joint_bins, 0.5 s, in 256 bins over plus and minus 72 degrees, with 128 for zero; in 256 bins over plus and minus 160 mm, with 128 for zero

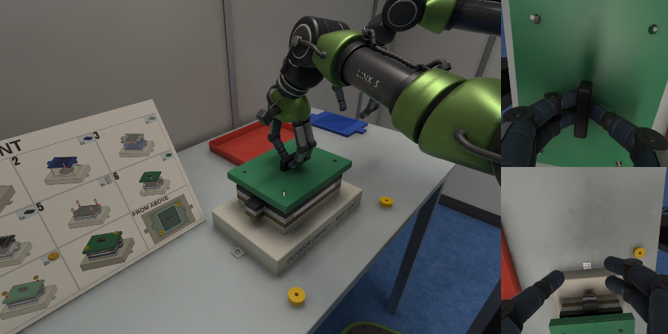R joints -2 -34 133 -16 -63 -154, 312 -239 200, 0 0 -100, -94 35 0, 43, tips 0 -31 145, 12 29 146, -12 30 147. L joints -39 -6 106 -12 -67 -160, 397 -15 157, -8 3 -100, 94 -34 -9, 8, tips 0 11 144, 12 -13 147, -12 -13 146. Torso joints 845. Base. Camera 223 491 467, 40 -75 -53, -89 -45 -4

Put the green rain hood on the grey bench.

128 128 128 128 128 128 88 128 128 128 128 128 128 128 128 128 128 129 136 128 119 126 0 128 127 127 128 130 127 128 130 127 128 128 128 128
